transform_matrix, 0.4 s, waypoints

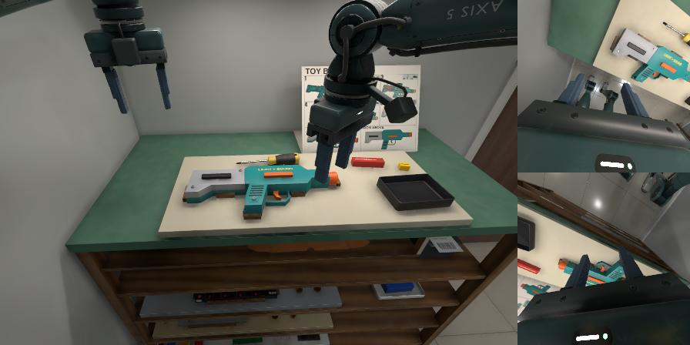R 469 -130 225, 0 0 -100, -68 73 0, 52. L 572 210 301, 1 0 -100, 27 -96 1, 66. Base. Head 0 36. Camera 117 0 470, 81 0 -59, -1 -100 0
right matrix: -0.734 -0.679 -0.004 0.469 -0.679 0.734 -0.004 -0.130 0.005 0.000 -1.000 0.225; gripper: 0.052
left matrix: 0.964 0.265 0.008 0.572 0.265 -0.964 -0.004 0.210 0.006 0.006 -1.000 0.301; gripper: 0.066
base: 0.000 0.000 0.000
head: -0.006 0.626

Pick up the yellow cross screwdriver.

right matrix: -0.999 -0.046 -0.006 0.496 -0.046 0.999 -0.001 -0.116 0.006 -0.001 -1.000 0.194
left matrix: 0.964 0.265 0.008 0.572 0.265 -0.964 -0.004 0.210 0.006 0.006 -1.000 0.302
